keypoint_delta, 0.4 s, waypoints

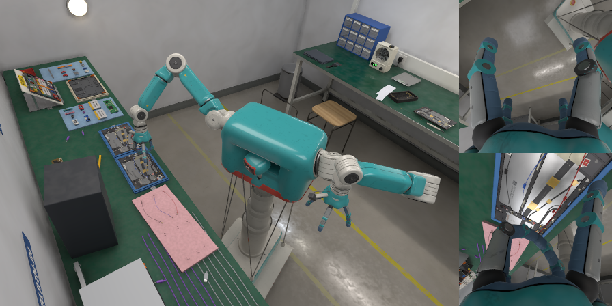R -354 1072 1149, 7 97 -25, 96 1 28, 0, tips 0 -4 111, 88 0 116, 0 5 111, -85 0 117. L 397 843 649, 0 100 0, -84 0 55, 126, tips 0 73 123, 73 0 123, 0 -73 123, -73 0 123. Base. Camera 1181, 5 67 74, 100 -7 0

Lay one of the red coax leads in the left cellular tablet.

R531553465493504515501504518t500503498i502500498m500496498r500500500 L500500500 B500500500
